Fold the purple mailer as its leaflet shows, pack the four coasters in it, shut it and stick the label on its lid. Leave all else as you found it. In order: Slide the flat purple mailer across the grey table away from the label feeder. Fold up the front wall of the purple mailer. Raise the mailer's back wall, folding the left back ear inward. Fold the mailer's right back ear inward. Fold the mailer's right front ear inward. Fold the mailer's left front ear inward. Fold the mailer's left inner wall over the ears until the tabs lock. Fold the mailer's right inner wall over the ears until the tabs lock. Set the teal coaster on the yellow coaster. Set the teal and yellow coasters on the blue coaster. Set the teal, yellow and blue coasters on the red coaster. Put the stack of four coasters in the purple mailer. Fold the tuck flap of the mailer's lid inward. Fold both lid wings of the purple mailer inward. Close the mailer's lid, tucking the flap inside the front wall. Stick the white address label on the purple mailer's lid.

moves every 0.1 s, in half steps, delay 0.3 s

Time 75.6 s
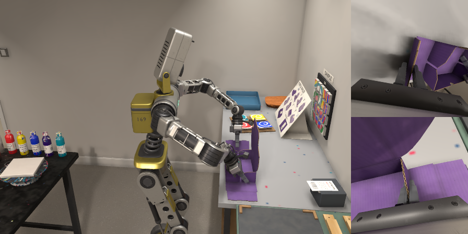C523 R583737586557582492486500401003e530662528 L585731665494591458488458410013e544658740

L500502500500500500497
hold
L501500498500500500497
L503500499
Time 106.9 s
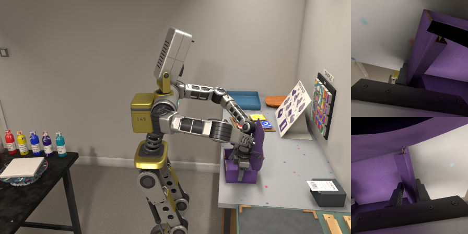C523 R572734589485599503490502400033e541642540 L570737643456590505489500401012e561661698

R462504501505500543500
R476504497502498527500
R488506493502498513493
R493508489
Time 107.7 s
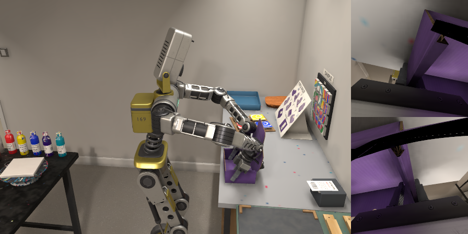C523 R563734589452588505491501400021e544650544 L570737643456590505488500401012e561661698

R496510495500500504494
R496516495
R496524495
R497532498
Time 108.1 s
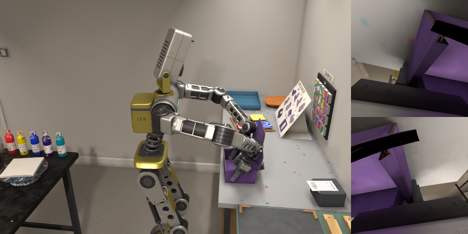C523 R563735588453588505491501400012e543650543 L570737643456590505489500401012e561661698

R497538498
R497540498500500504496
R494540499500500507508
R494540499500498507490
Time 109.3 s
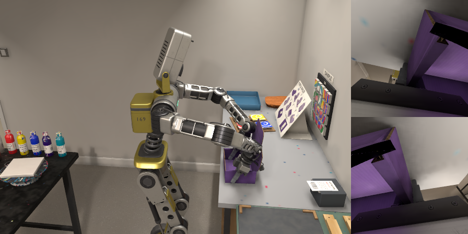C523 R564737587456590504490500400012e543649543 L570737643456590505489500401012e561661698

hold
R485498502502502513514 L486502503502500513513
R484476504501506510500 L484480504501502510500
R504442500498504487500 L503448499498500492500
R532408498496502463500 L528418496495498469500
R532398501496500456500e467416466 L534410497496494460500e500420539
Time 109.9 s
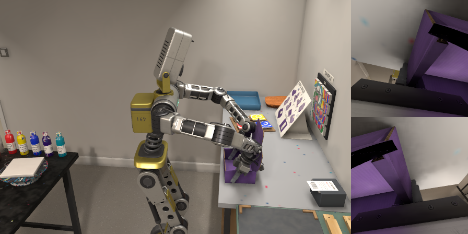C523 R563736587455589505489500401026e543648542 L569736643455589506488500401025e561660699

R516404505496498460500e464424471 L525414501496486463540
R486410520496496467500e466434480 L506422517499476471540
R460418537498496476500e471442490 L485430537501468479540
R445436542498496480500 L466438561501464482540
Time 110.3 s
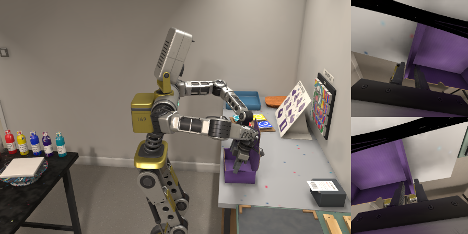C523 R568717587479598503488500401026e536632535 L574719643476597502491500400040e561644707

R444454539499498486500 L451446575503462483515
R462476524500498493500 L446460575503468488500
L449474565501476491500
L470490538500486496500
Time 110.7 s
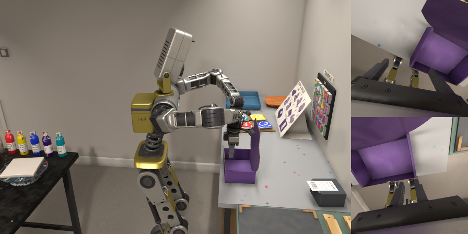C523 R559700595498600500491500400026e530621533 L570703653493600499516500401110e554633724

L490500513
hold
hold
hold
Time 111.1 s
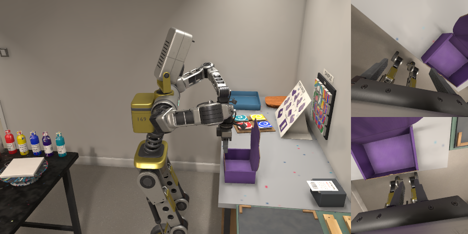C523 R555698597500600500492500400026e530620533 L561698664500600499531499405110e547631734

hold
R500500500
hold
L500500500
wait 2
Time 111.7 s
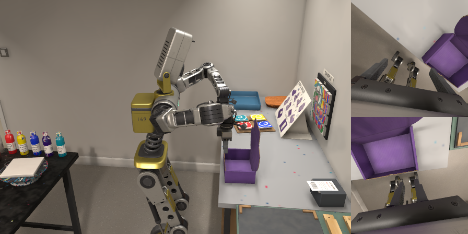C523 R555698597500600500492500400026e530620533 L561698664500600499531499405110e548631734

B500500499
B500500494
B500500486
B500500478
R498500499 B500500471
L501500498 B500500465
B500500458
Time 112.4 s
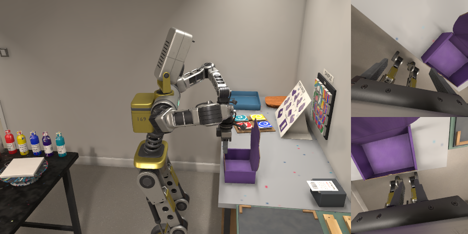C523 R554698594500600500489500401026e526620531 L562698661500600499528499404110e551631731

B500500452
B500500446
L498500499 B500500441
B500500436
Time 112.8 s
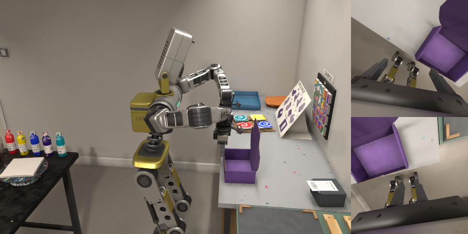C523 R549698585500600500477500403026e512620525 L564698650499600499516499401110e563631720

R498502499500502500500 B500500431
B500500427
B500500424
R500500500 B500500422
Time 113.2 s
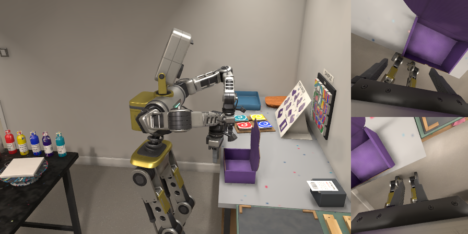C523 R537698571500600500459500409026e489620519 L565698633499600500498500400110e577631700

B500500420
B500500419
B500500418
B500500418
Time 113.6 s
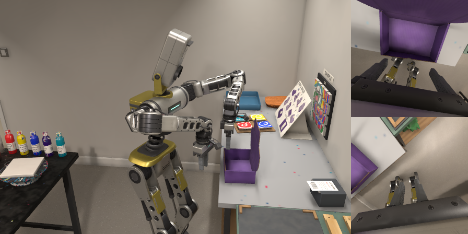C523 R520698558500600500438500421026e460620518 L561698611499600500474500403110e589631673

B500500418
B500500420
B500500422
B500500425
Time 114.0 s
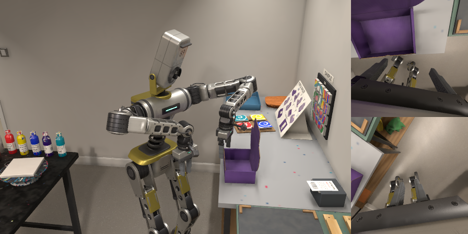C523 R498698548500600500421500439026e431620525 L552698589499600500451500413110e594631642

B500500428
B500500431
B500500436
B500500441
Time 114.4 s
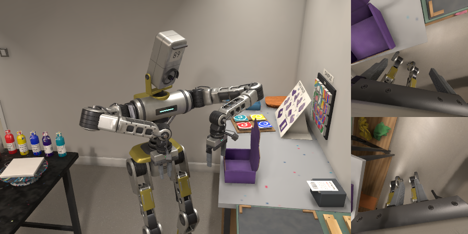C523 R476698544500600500408500460026e405620537 L538698571499600500432500427110e592631614

B500500446
B500500452
B500500459
B500500465
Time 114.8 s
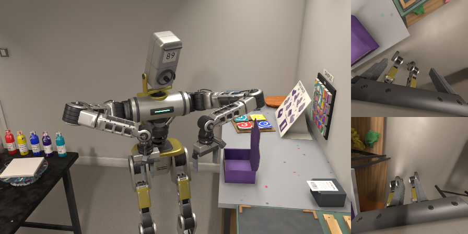C523 R458698545500600500402500478026e388620551 L524698560499600500419500442110e586631592

R503500499 B500500472
B500500479
B500500486
R500500500500498500500 L502502501 B500500493
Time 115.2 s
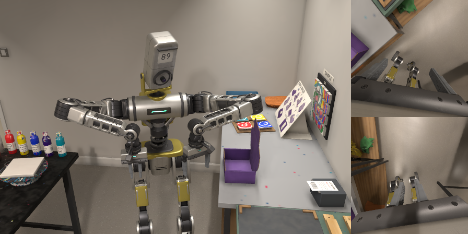C523 R447698547500600500400500490026e379620561 L514698554499600500412500452110e580631579

B496500499
B487500501
B475500501
B464500500
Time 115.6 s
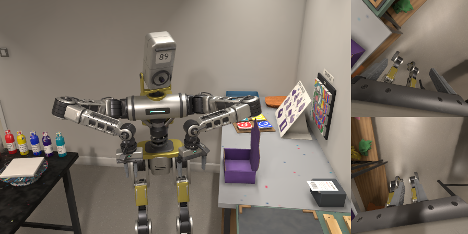C523 R444698548500600500400500493026e377620564 L511698552499600500411500455110e578631577

R501498503 L501498503 B454500500
B446500500
B441500501
L499498502 B438500501
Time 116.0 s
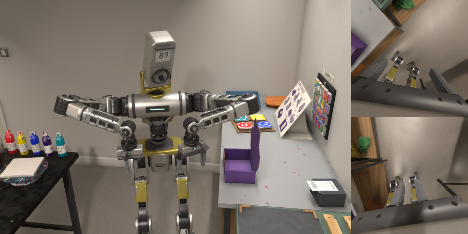C523 R443698560500600500400500493026e376620578 L511699565499600501411500455110e578631592

B436500501
B437500500
B440500500
B446500501
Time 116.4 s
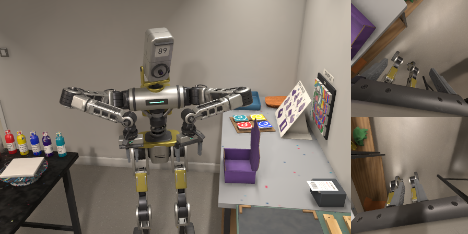C523 R442698586500600500400500492026e375620605 L509698591499600500411499455110e576631619

B453500501
B462500500
B473500500
B484500500
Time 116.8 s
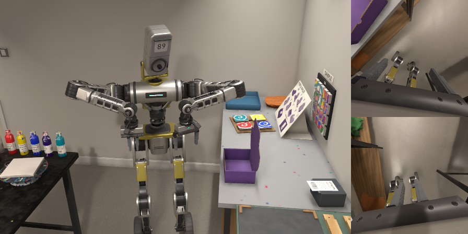C523 R440698612500600500400500492026e373620629 L507698617499600500411499455110e574631644

B495500502
B500500512
B501500528
L502500501 B500500544
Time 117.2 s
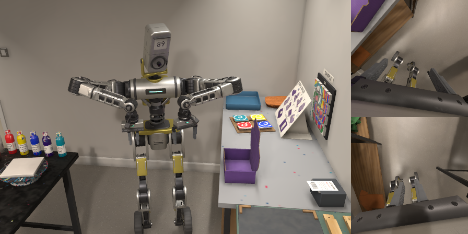C523 R439698623500600500400500492026e372620638 L506698628499600500411499455110e573631652

L503500502 B500500556
R503500499 B500500563
B499500565
B499500561
